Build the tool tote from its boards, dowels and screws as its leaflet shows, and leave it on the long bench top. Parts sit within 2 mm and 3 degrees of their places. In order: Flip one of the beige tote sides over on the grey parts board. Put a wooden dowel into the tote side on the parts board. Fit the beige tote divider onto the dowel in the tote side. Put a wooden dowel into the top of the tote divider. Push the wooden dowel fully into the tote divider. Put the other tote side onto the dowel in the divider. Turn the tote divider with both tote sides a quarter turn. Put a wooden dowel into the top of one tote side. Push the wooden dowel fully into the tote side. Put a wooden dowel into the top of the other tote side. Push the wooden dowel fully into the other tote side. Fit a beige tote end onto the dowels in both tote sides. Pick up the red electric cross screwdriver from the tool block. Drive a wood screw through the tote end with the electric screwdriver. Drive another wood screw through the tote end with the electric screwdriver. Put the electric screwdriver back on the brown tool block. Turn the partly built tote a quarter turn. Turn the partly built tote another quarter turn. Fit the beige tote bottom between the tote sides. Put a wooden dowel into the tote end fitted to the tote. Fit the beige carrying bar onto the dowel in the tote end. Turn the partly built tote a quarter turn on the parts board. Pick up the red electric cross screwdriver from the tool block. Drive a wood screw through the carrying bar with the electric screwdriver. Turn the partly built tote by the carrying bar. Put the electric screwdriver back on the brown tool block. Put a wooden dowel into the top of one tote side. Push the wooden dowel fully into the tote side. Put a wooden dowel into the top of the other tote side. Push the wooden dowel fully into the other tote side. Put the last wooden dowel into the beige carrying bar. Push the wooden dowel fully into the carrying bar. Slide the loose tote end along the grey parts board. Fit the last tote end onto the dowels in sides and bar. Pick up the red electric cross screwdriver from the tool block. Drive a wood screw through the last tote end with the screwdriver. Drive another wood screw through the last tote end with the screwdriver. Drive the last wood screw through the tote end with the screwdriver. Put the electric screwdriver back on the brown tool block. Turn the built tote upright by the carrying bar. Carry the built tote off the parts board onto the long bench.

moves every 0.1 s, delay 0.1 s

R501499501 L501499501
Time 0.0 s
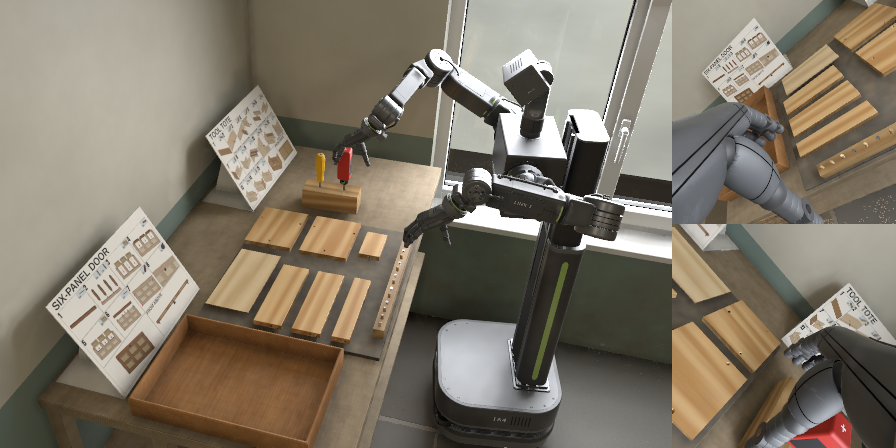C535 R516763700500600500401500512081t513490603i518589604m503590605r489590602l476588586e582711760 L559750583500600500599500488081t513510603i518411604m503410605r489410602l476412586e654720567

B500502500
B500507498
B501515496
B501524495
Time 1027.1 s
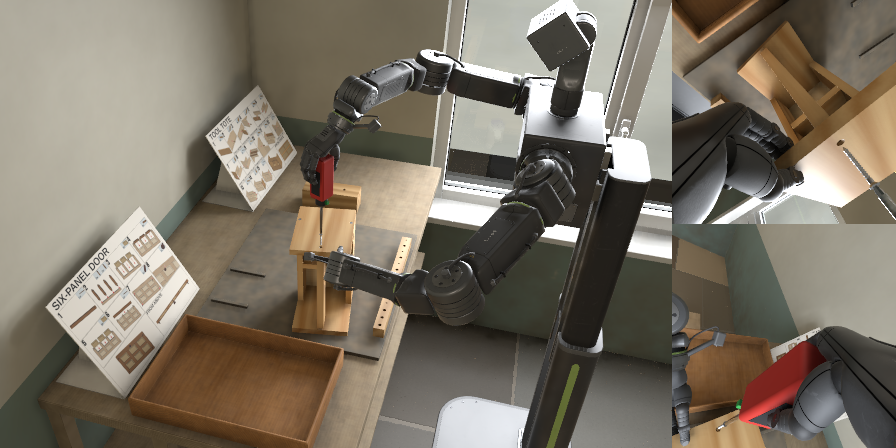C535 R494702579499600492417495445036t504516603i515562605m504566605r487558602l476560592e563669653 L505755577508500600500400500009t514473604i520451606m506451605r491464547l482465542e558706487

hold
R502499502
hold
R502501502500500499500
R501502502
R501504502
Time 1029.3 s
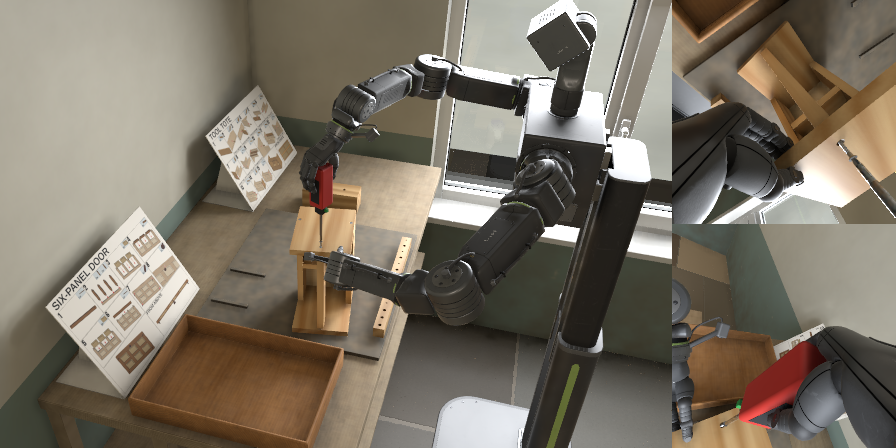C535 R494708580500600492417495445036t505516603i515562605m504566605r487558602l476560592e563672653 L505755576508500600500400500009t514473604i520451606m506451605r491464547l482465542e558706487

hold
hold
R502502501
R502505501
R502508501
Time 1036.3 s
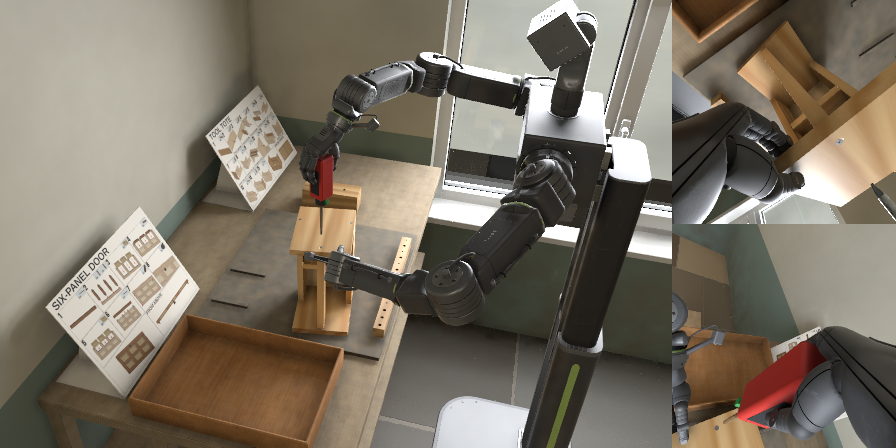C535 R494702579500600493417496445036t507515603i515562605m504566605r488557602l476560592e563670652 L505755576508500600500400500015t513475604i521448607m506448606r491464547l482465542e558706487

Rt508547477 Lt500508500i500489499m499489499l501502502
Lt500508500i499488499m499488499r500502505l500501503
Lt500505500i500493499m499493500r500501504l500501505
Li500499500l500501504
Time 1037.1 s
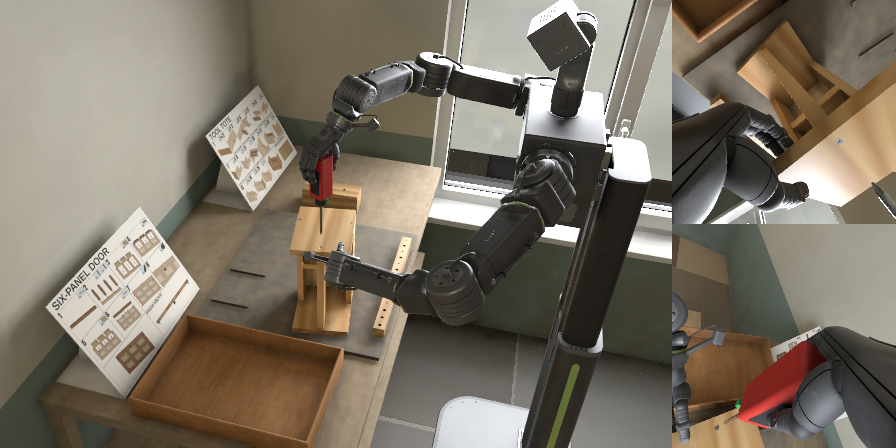C535 R494702580500600493417496445036t505516603i515562605m504566605r487558602l476560592e563670652 L505755577508500600500400500035t513485604i520437605m505437605r491466553l481466549e558706487

Rr503496499 L501499487r500500502
L501499482l500500501
L500499479
L500499478r500500501
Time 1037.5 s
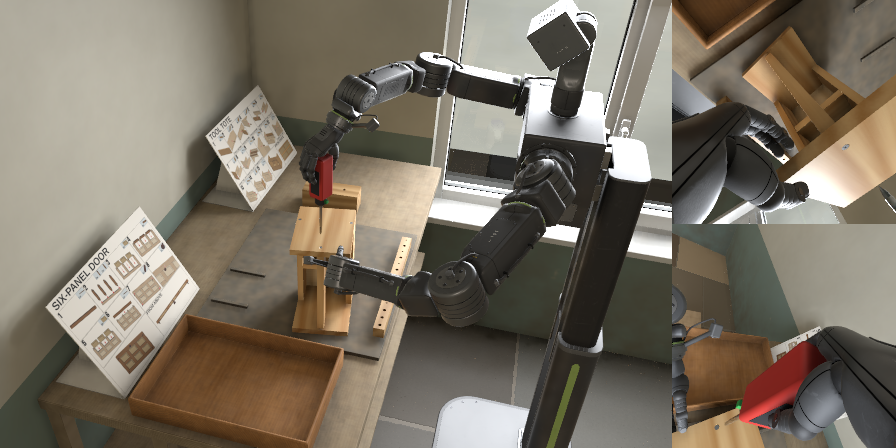C535 R494702580500600493417496445036t504516603i515562605m504566605r487558602l476560592e563670652 L505755572508500600500400500035t513485604i520438605m505437605r492466555l482467550e559705485

L501499482
L501499487
hold
hold
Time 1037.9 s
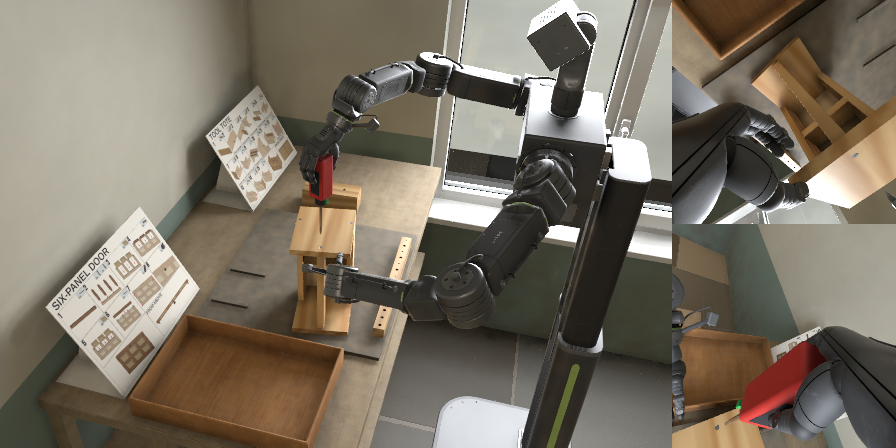C535 R494702579500600493417496445036t504516603i515562605m504566605r487558602l476560592e563670652 L505755566508500600500400500035t513485604i520438605m505437605r492466555l482467550e561704483

hold
hold
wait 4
R503498508500501500500
R504498516500503500500
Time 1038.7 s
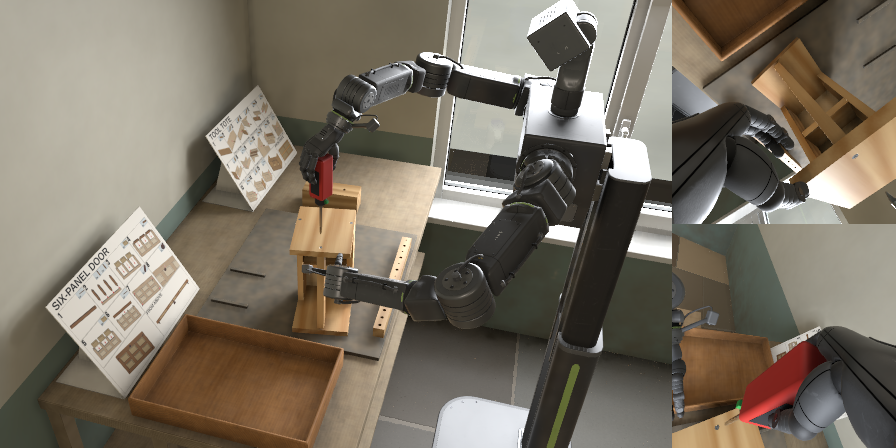C535 R494702580500600493417496445036t504516603i515562605m504566605r487558602l476560592e563670652 L505755565508500600500400500035t513485604i520438605m505437605r492466555l482467550e561704483

R505498531500505500500e506499526
R507499545500507500500e509497536
R508498557500509500500e514497545
R509499564500510500500e517500548
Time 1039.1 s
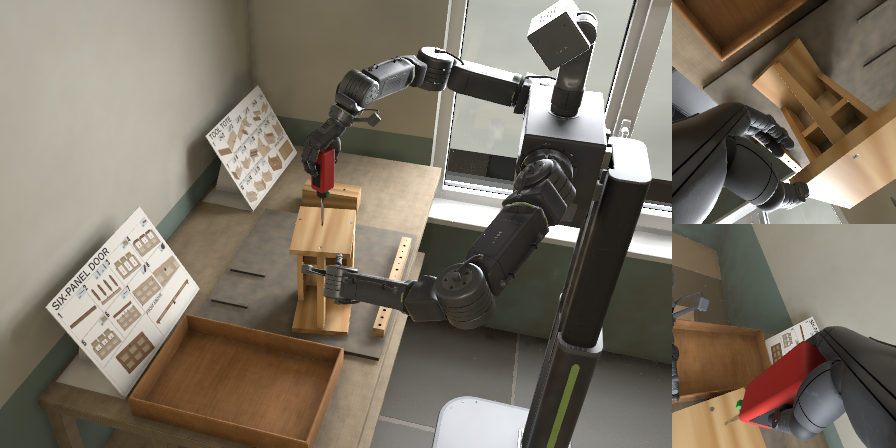C535 R495702590499600493413496450036t504516603i515562605m504566605r487558602l476560592e565669660 L504755565508500600500400500035t513485604i520438605m505437605r492466555l482467550e561704483

R509498567500511500500t508546478r503495499e520501548
R509499567500511500500e522500545
R509498567500511500500e524502543
R509498567500511499500e526501540
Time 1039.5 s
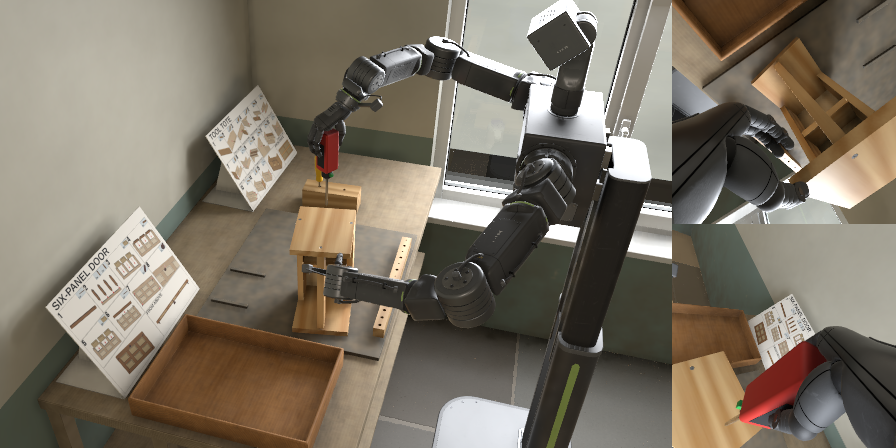C535 R498702612498600492408495462036t503516603i515562605m504566605r487558602l476560592e572669677 L505755566508500600500400500035t513485604i520438605m505437605r492466555l482467550e561704483

R509498567500511499500e526503537
R509499568500511499500e528503535
R509498567500511500500e528504532
R509498567500511500500e528503529
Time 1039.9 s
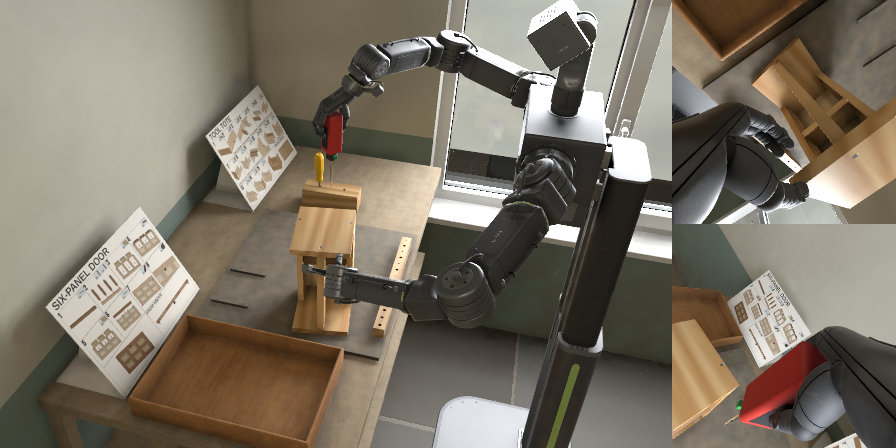C535 R500702635497600492403495474036t503516603i515562605m504566605r487558602l476560592e581670691 L505755566508500600500400500035t513485604i520438605m505437605r492466555l482467550e561704483

R509498566501511500500e528503526
R509499567501511500500e526505523
R509499566501511500500e527504521
R509498567500510500500e524504518
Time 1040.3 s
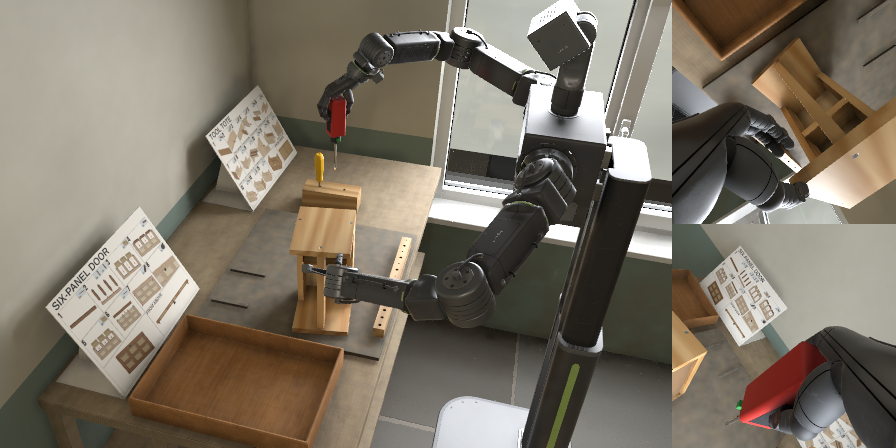C535 R503702658496600493401495487036t503516603i515562605m504566605r487558602l476560592e592671701 L505755566508500600500400500035t513485604i520438605m505437605r492466555l482467550e561704483

R509498566500511500500e524502516
R509498566500511500500
R509499566500511500500
R508499566500511500500
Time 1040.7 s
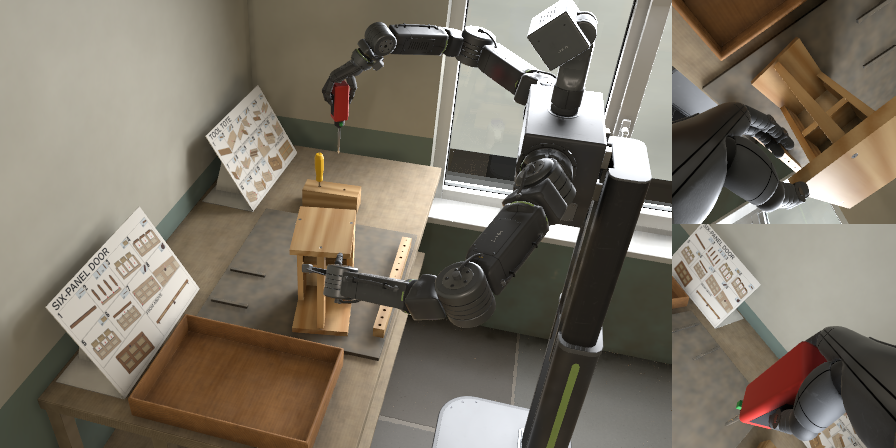C535 R505702681495600493400495500036t503516603i515562605m504566605r487558602l476560592e601672707 L505755566508500600500400500035t513485604i520438605m505437605r492466555l482467550e561704483

R508500565500511500500
R508502563501511500500
R508510558501510500500
R507519550501508500500e508508504
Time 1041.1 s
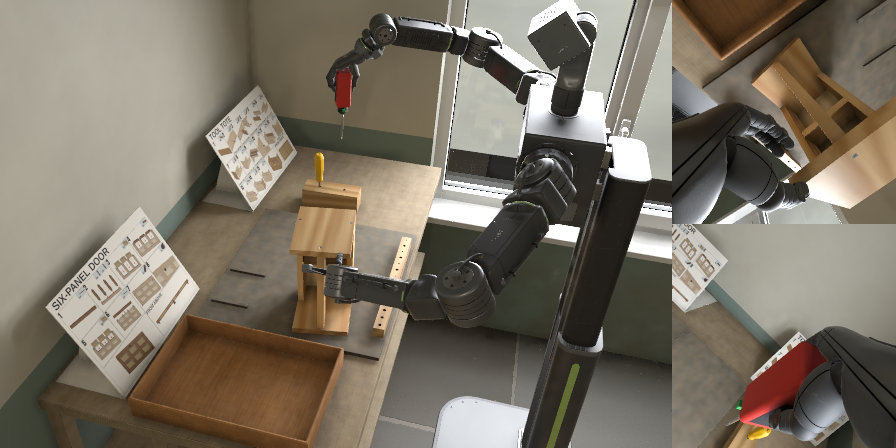C535 R508703704495600493401496513036t503516603i515562605m504566605r487558602l476560592e607675710 L505755566508500600500400500035t513485604i520438605m505437605r492466555l482467550e561704483

R506534539500506500500e505510503
R505546530500505500500
R505556524500504500500
R504559521501504500500
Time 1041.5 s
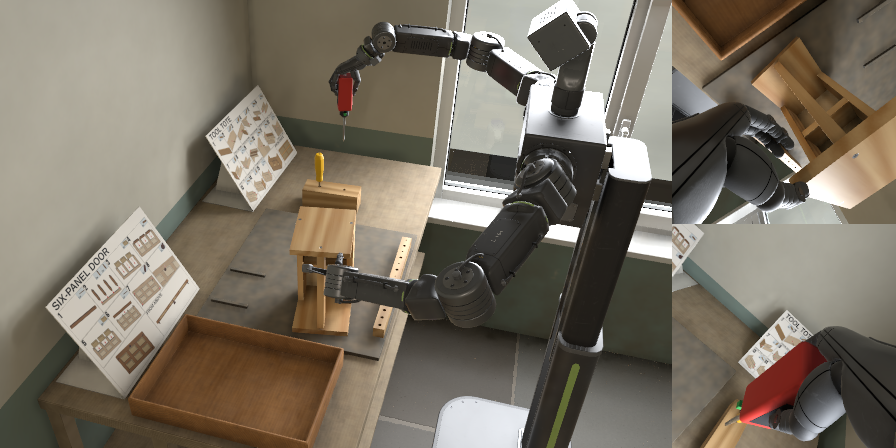C535 R510716718495600493402496520036t503516603i515562605m504566605r487558602l476560592e610678712 L505755566508500600500400500035t513485604i520438605m505437605r492466555l482467550e561705483

R504561519501504500500
R504562519501504500500
R504561518500503500500
R504560518500503500500e490523493
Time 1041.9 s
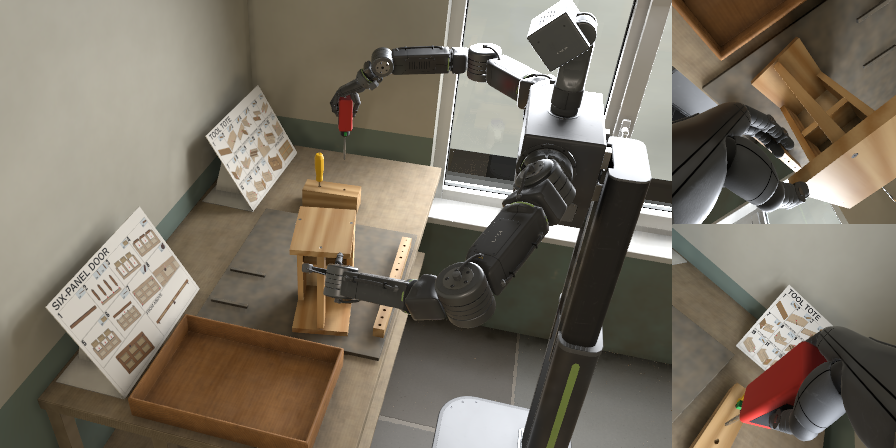C535 R510737725494600494403496525036t503516603i515562605m504566605r487558602l476560592e610686712 L505755566508500600500400500035t513485604i520438605m505437605r492466555l482467550e561705482

R503557516500503500500e488522491
R503552513
R502543508501502500500
R502533504
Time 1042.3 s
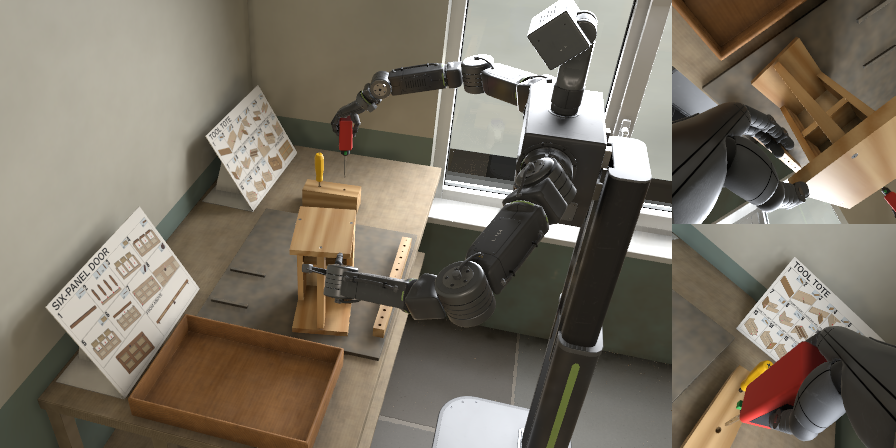C535 R511757731495600494404497528036t503516603i515562605m504566605r487558602l476560592e607694710 L505755566508500600500400500035t513485604i520438605m505437605r492466555l482467550e561704483

R502522501
R502514499
hold
hold
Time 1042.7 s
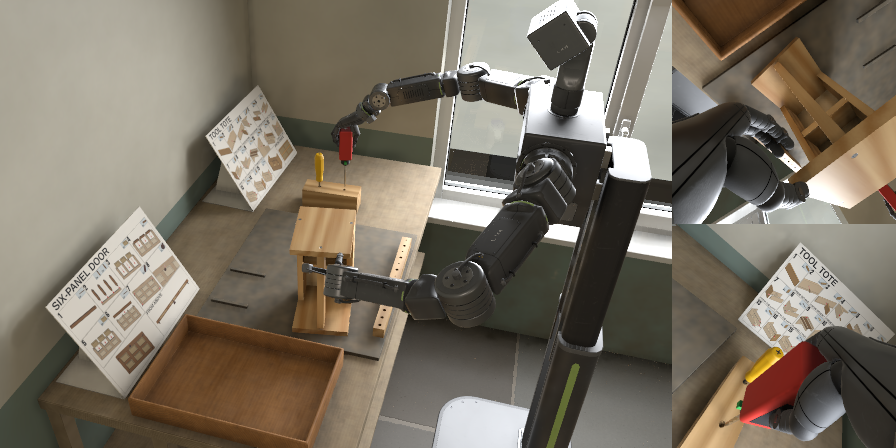C535 R511765732495600494404496528036t503516603i515562605m504566605r487558602l476560592e605699708 L505755566508500600500400500035t513485604i520438605m505437605r492466555l482467550e561704483

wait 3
R500497498
R500497497
R500497497
hold
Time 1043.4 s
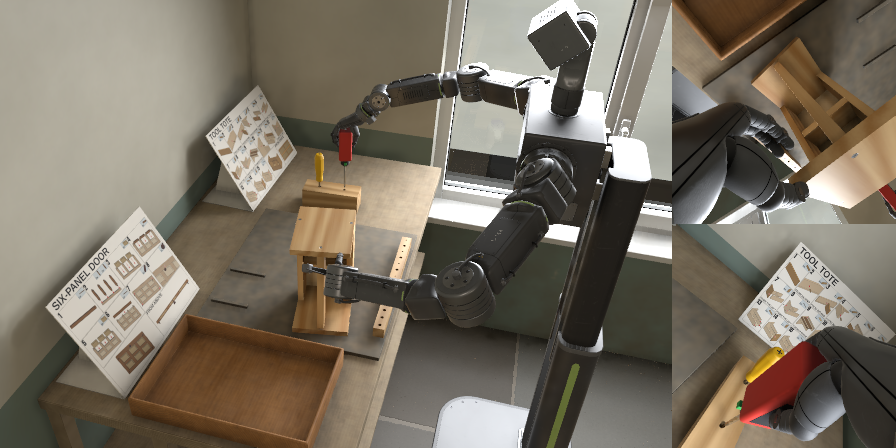C535 R511766731495600495404496528036t503516603i515562605m504566605r487558602l476560592e604700707 L505755566508500600500400500035t513485604i520438605m505437605r492466555l482467550e561704483

hold
hold
R502499499500500501500
R502500499
R503502499
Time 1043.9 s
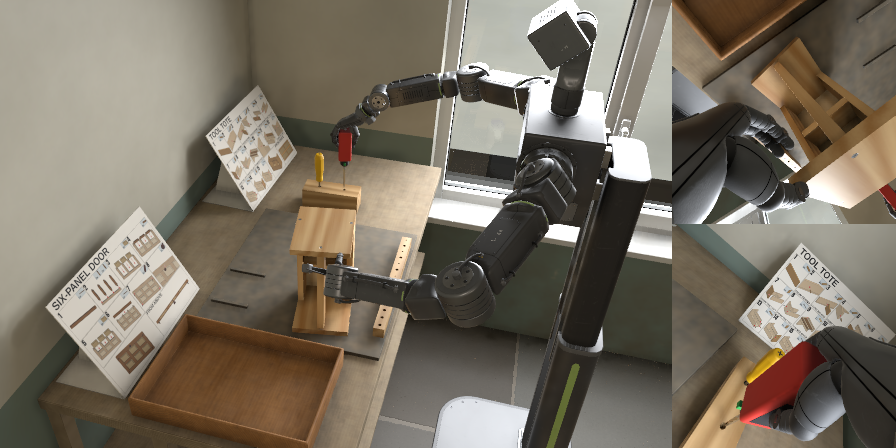C535 R511766731494600495404496528036t503516603i515562605m504566605r487558602l476560592e604700707 L505755566508500600500400500035t513485604i520438605m505437605r492466555l482467550e561704483

R503503499500500501500
R502505499
R502505500
R502504499
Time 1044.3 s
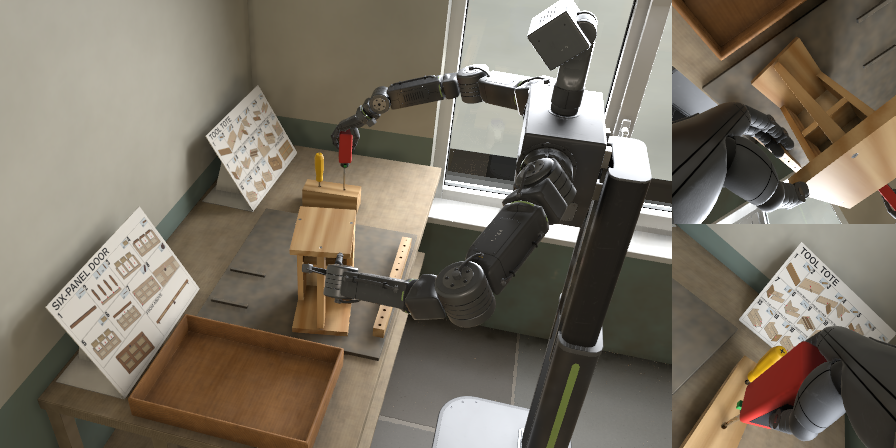C535 R511768731493600494404495528036t503516603i515562605m504566605r487558602l476560592e605700707 L505755566508500600500400500035t513485604i520438605m505437605r492466555l482467550e561704483

R502502499
hold
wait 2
R501500499
R501504499
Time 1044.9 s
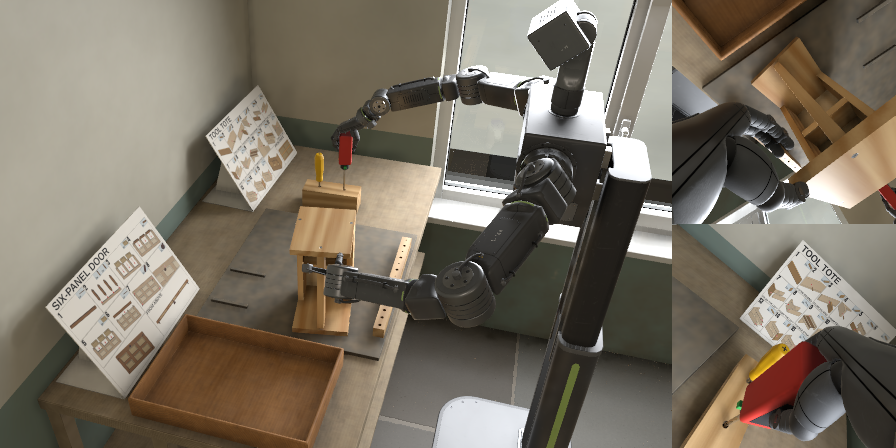C535 R511769731493600494404495528036t503516603i515562605m504566605r487558602l476560592e604701707 L505755566508500600500400500035t513485604i520438605m505437605r492466555l482467550e561704483

R502509499
R502514500
R502519500
R501521499501500500500
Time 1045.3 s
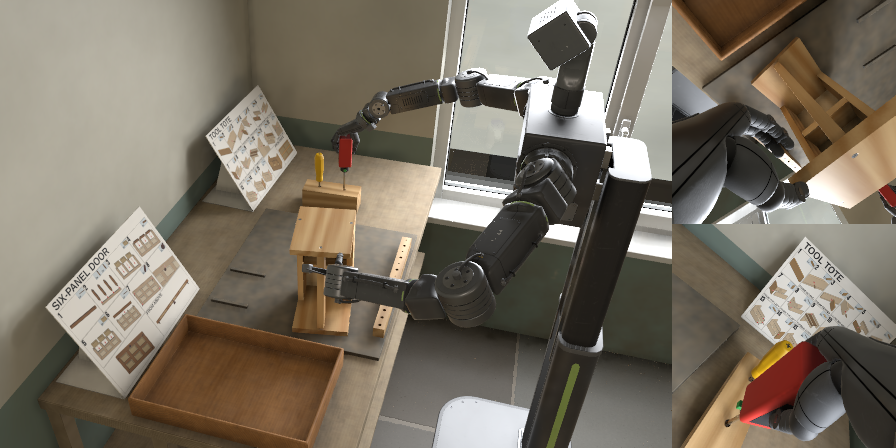C535 R511772731493600494404495528036t503516603i515562605m504566605r487558602l476560592e603703706 L505755566508500600500400500035t513485604i520438605m505437605r492466555l482467550e561704483

R502520499
R501517500
R502513500
R502509500
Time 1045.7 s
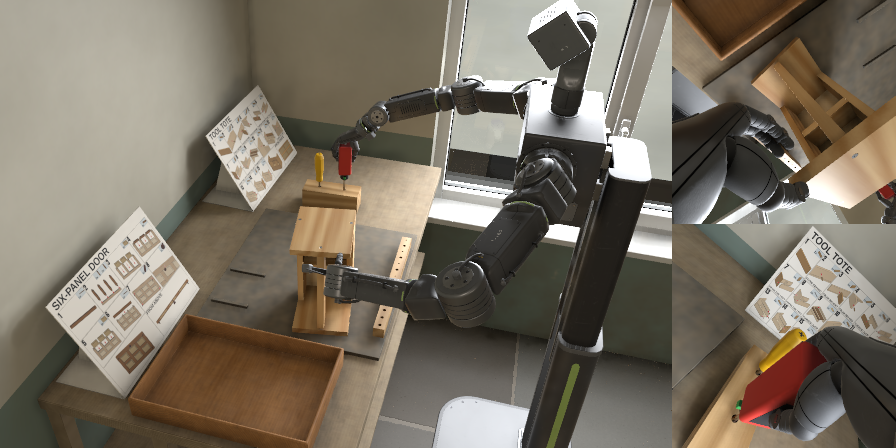C535 R511779731494600495404495528036t503516603i515562605m504566605r487558602l476560592e601708702 L505755566508500600500400500035t513485604i520438605m505437605r492466555l482467550e561704483

R502506500501501500500m501481494r502496499
hold
hold
hold
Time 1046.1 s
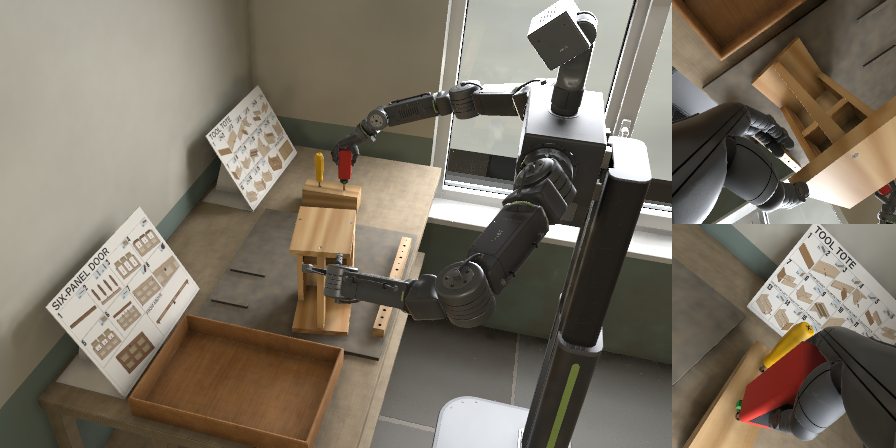C535 R511783731494600495404495529036t503516603i515562605m505566605r487558602l476560592e599710701 L505755566508500600500400500035t513485604i520438605m505437605r492466555l482467550e561704483

R502499500t506537486i501478493m500486496r501497499
Rt501514498i501492499m500495499r501499500
Rt500499500i500501500m500501500r500501500l500501500
Ri499501500m500501500r500502500l500502500
Rt499499500i499502500m500501500r500503500l500503500
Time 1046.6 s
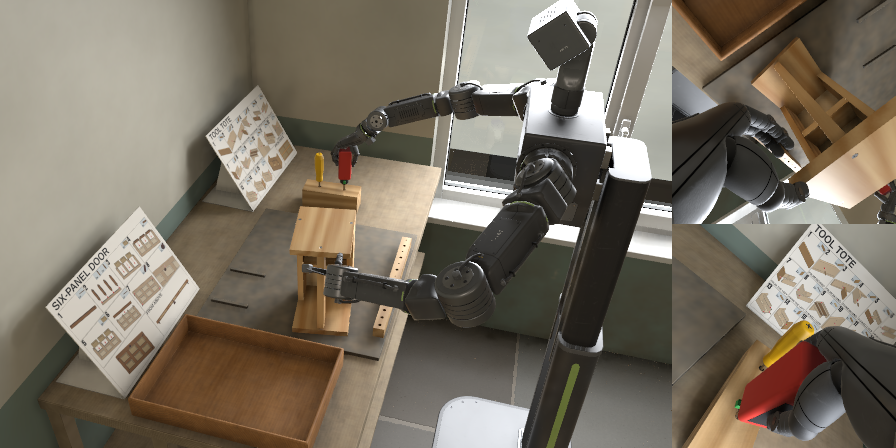C535 R511783731494600495404495529040t504514603i516564605m505567606r487558602l476560592e599710701 L505755566508500600500400500035t513485604i520438605m505437605r492466555l482467550e561704483

Rt499499500i499501500m500502500r500503500l500503500
Rt501495500i499505500m500505500r500508500l500507500
Rt506488500i500512500m499510500r500515500l500513500
Rt508487500i501516499m499512499r502516500l500514498
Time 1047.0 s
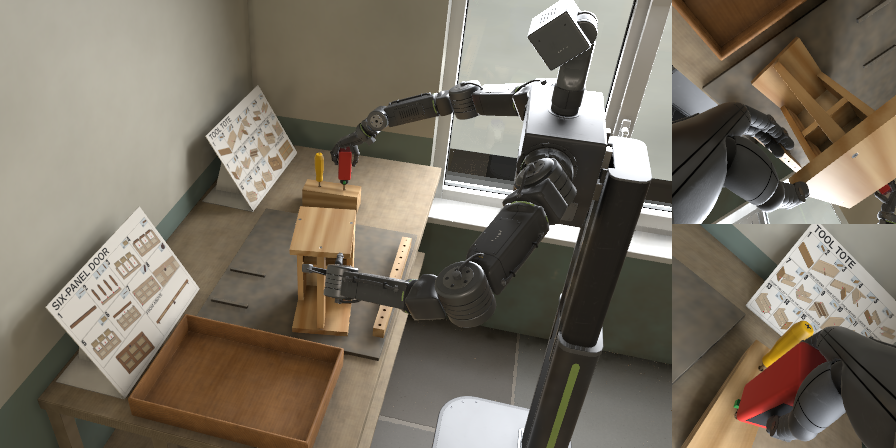C535 R511783731494600495404495529047t504510603i515568605m505571606r487565602l476567592e599710701 L505755566508500600500400500035t513485604i520438605m505437605r492466555l482467550e561704483

Rt507493501i502509500m499507500r502510500
Ri502501500m499501500l501503499
R501495499t502501501m499497500r501500500
R502491499
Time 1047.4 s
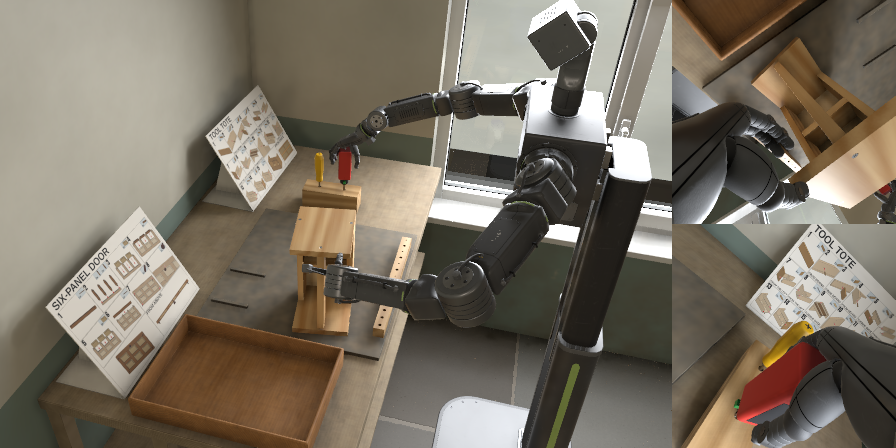C535 R511783731494600495404495529066t512500604i517578605m504580606r489578603l477577591e599710701 L505755566508500600500400500035t513485604i520438605m505437605r492466555l482467550e561704483

R502483499i500499500m500498500
R502476499t500501500e504484511
R502470500500499500500
R501466499
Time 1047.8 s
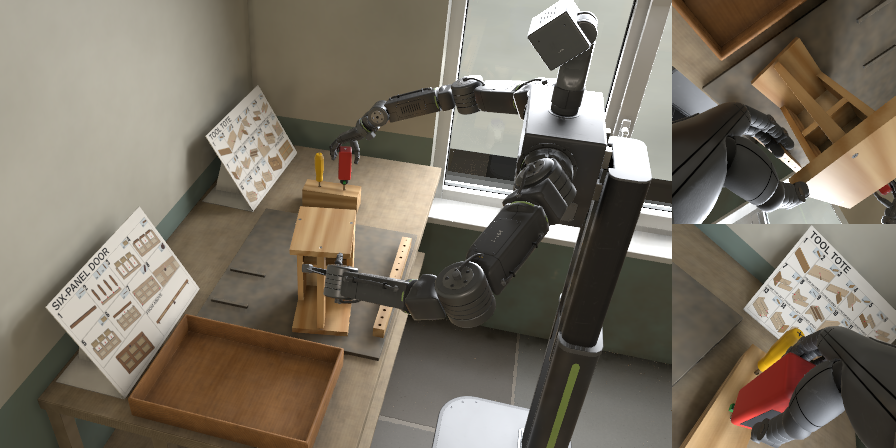C535 R511777731494600496404495529063t512502604i518577605m504577605r490577602l477578591e601707703 L505755566508500600500400500035t513485604i520438605m505437605r492466555l482467550e561704483

R502466499
R502469499
R502476499
R501483499
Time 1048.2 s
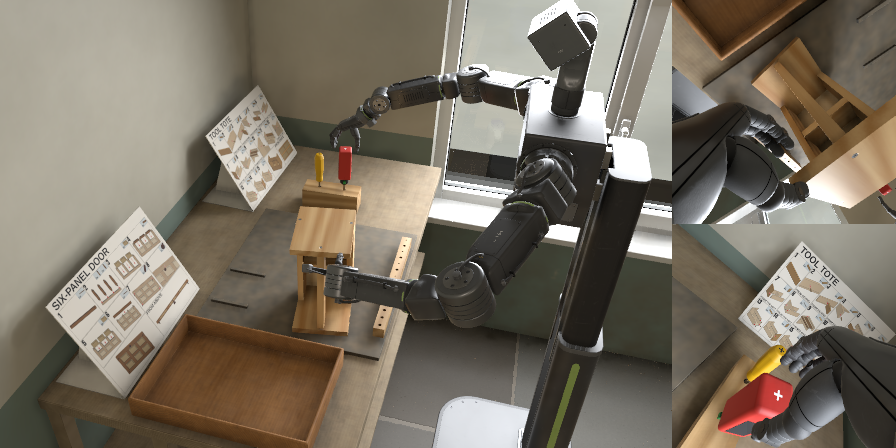C535 R511766731494600495404495528063t512502604i518577605m504577605r490577602l477578591e604700707 L505755566508500600500400500035t513485604i520438605m505437605r492466555l482467550e561704483

R501490500
hold
hold
hold
hold
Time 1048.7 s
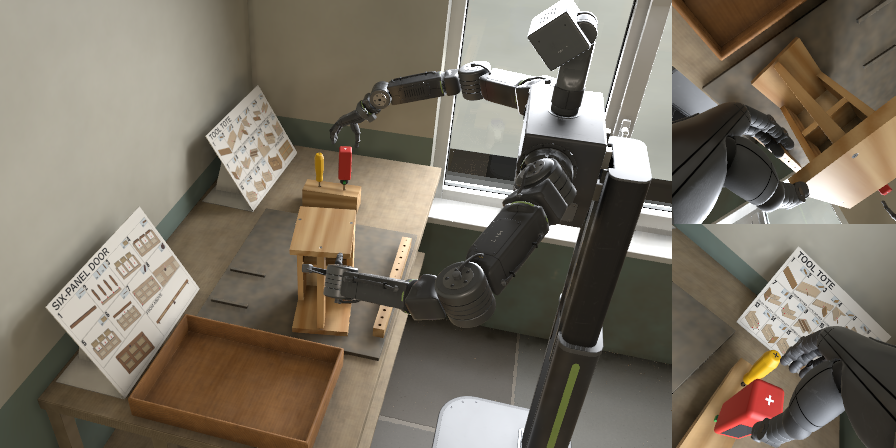C535 R511763732494600495404495528063t512502604i518577605m504577605r490577602l477578591e605698708 L505755566508500600500400500035t513485604i520438605m505437605r492466555l482467550e561704483

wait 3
L499500498500500502500
L497501495500501505500
L494502491499502511500
L491503488499502515500
L487504485498503519500
